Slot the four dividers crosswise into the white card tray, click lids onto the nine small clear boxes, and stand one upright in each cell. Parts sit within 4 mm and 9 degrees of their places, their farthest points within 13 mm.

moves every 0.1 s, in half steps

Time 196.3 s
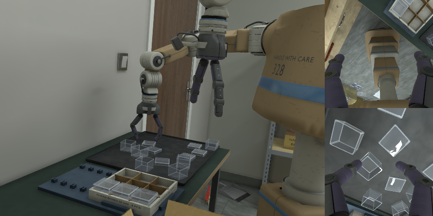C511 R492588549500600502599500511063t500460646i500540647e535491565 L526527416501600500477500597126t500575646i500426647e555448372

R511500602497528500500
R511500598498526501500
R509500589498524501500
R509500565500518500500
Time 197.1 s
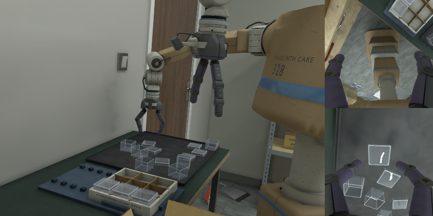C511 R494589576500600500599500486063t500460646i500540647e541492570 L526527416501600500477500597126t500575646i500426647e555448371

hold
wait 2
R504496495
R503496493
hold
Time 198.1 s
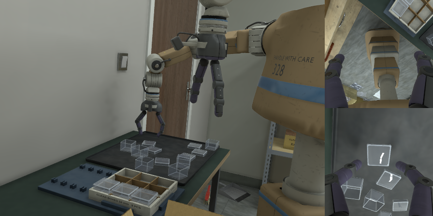C511 R494592575500600500599500486063t500460646i500540647e540493569 L526527416501600500477500597126t500575646i500426647e555448371

R503542500501502502500
R503534498
R503526498t500505501i500495500
R503512498
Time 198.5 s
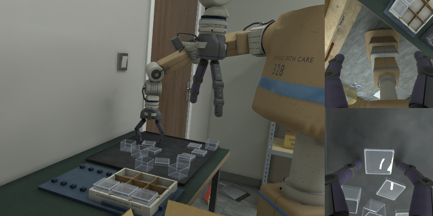C511 R494600575500600500599500485061t500461646i500539647e539497567 L526527416501600500477500597126t500575646i500426647e555448371

R503504498t500505500
R502500499500500500500t500505500i500495500
R502500499t500505500i500495500
Rt500505500
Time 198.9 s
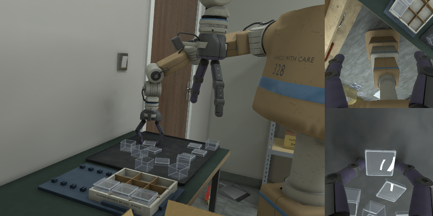C511 R494601575501600500599499485053t500467646i500537647e538498566 L526527416500600500477500597126t500575646i500426647e555448372

R502498499t500501500i500499500
R503484498t500504499i500494499
R503468498t500504499i500493499
R502446496t500505499i500492499
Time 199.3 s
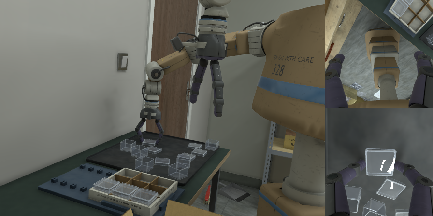C511 R494598575500600500599500485051t500468646i500536646e539496567 L526527416501600500477500597126t500575646i500426647e555448372

R496436491
R481450474500506500500
R464474457500510500500
R448490441500512500500
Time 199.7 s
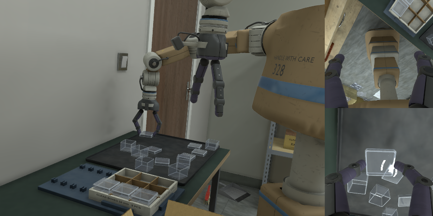C511 R489589570500600500598500482051t500468646i500536646e537493567 L526527416500600500477500597126t500575646i500426647e556448371

R440498432500514500500
R443500433500514500500
R451498441500514500500
R465498458500510500500
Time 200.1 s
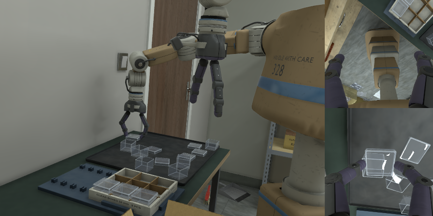C511 R476589557500600500596500471051t500468646i500536646e525495553 L526527416501600500477500597126t500575646i500426647e555448371

R480498472501506502500
R494496485
hold
hold
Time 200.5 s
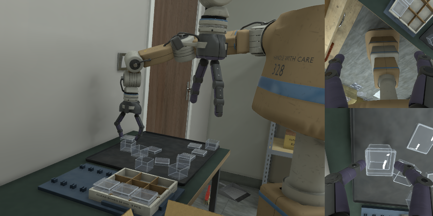C511 R473590553500600500595500469051t500468646i500536646e523496548 L526527416501600500477500597126t500575646i500426647e556448372

hold
hold
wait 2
R507496500
hold
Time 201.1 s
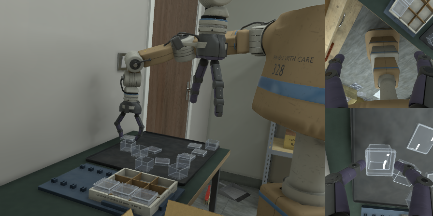C511 R473590553500600500595500469051t500468646i500536646e523496548 L526527416501600500477500597126t500575646i500426647e556448372

hold
hold
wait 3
R503504498t500510498i500485498
R500514497t500518495i500474493
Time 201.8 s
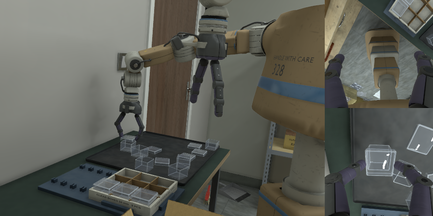C511 R473590554500600500595500469050t500468646i500535646e523497548 L526527416501600500477500597126t500575646i500426647e556448372

R500520497t500523493i500467490
R503522498
R506520498t500523492i500466489
R506516498t500523493
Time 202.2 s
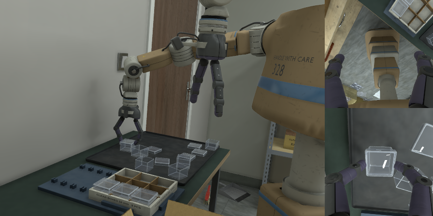C511 R472595554500600500595500469048t500470646i500534646e521500544 L526527416500600500477500597126t500575646i500426647e555448372

R508516497
R508510497
R506496498
R506476498
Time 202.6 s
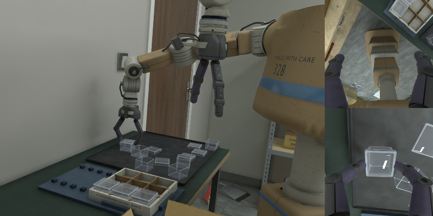C511 R473595554500600500595500469048t500469646i500534646e521501543 L526527416501600500477500597126t500575646i500426647e555448372

R506446498
R508424497500500500500
R508434497
R507456495
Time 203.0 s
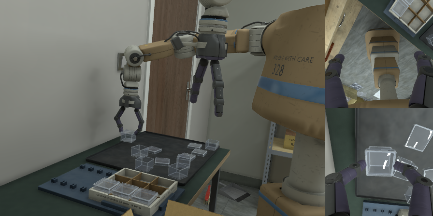C511 R473583554499600500595501469048t500469646i500534646e523492550 L526527416500600500477500597126t500575646i500426647e556448372

R505478497
hold
hold
hold
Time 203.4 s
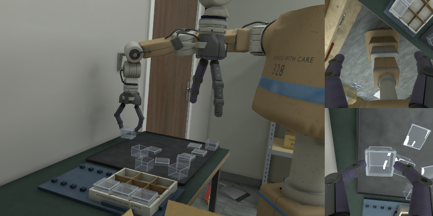C511 R473581554500600500595500469048t500469646i500534646e523491550 L526527416501600500477500597126t500575646i500426647e556448372

R505488479
R506484457500502500500
R507488424e491488487
R507494399500504500500e484490474
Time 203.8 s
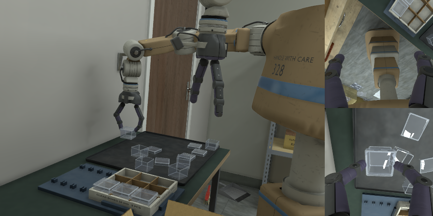C511 R473579545500600500595500468048t500469646i500534646e523489550 L526527416501600500477500597126t500575646i500426647e556448371

R507496385500504500500e477492460
R508498384500504500500e472496451
R508498387499504498500
R506498388497504500500
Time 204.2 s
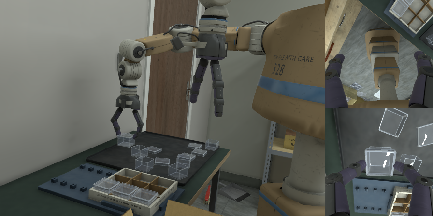C511 R474579520500600501594500465048t500469646i500534646e518488541 L526527416501600500477500597126t500575646i500426647e555448372

R507498385498504501500e475496430
R508498387500504500500
R508496384500504500500
R507496385498504501500
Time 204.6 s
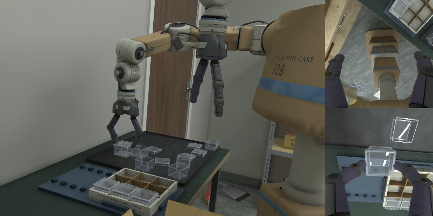C511 R474579495500600501593500462048t500469646i500534646e514488525 L526527416501600500477500597126t500575646i500426647e555448372

R506498388498504501500e489502402
R507498389500504500500e499500391
R507496389500504500500
R507496399498504501500
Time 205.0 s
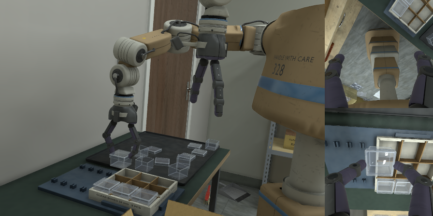C511 R475580471500600500591500459048t500469646i500534646e513489503 L526527416501600500477500597126t500575646i500426647e555448372

R507498424
R505498452500502500500
R504496478
hold
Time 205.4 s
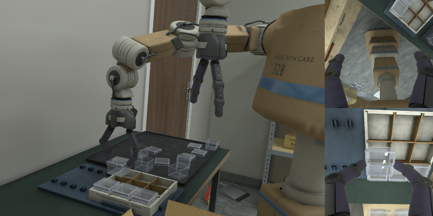C511 R475580459501600500591500458048t500469646i500534646e517491489 L526527416501600500477500597126t500575646i500426647e555448372

hold
hold
hold
hold
R506498505
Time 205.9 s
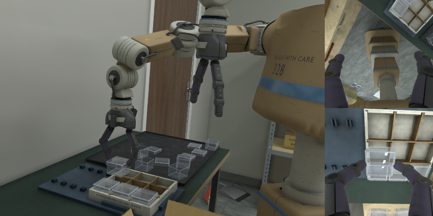C511 R475580459500600500591500458048t500469646i500534646e517491489 L526527416501600500477500597126t500575646i500426647e555448372

hold
hold
hold
R507512503
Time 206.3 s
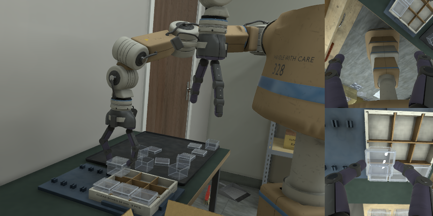C511 R475580460500600500591500458048t500469646i500534646e516491489 L526527416501600500477500597126t500575646i500426647e555448372

R505528504
R505538504
R504542502500498503500
R506536501
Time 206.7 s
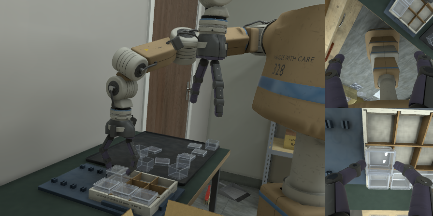C511 R475588460500600500591500459048t500469646i500534646e518497487 L526527416501600500477500597126t500575646i500426647e555448372

R506524501500500500500t500518495i500474493
Rt500506499i500491499
R507496500t500499500i500501500
R507494503t500497500i500503500
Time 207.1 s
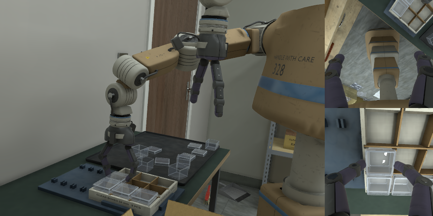C511 R475591460500600500591500459051t500468646i500535646e520500484 L526527416500600500477500597126t500575646i500426647e555448372

R505492504t500495500i500504500
R507478503t500492500i500505500
R507462503i500504500
R507458503t500496500i500501500
